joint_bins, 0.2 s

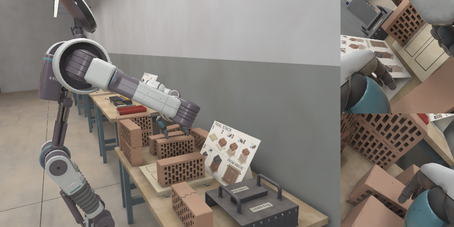R joints 75 29 -88 106 46 -49 4, 580 119 171, 19 -5 -98, 24 97 0, 53, tips 22 8 154, 21 108 155, 8 55 92. L joints 81 39 -86 83 106 -50 -78, 716 83 173, 20 -5 -98, 24 97 -1, 52, tips 22 -9 153, 21 -108 155, 9 -55 92. Torso joints 525. Base. Camera -209 -1404 752, 47 85 -25, 87 -49 -5

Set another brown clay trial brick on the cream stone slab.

128 128 128 129 128 128 128 112 128 128 128 128 128 128 128 128 128 128 128 128 128 128 128 129 111 128 128 128 128 128 128 128 128 128 128 128 128 128
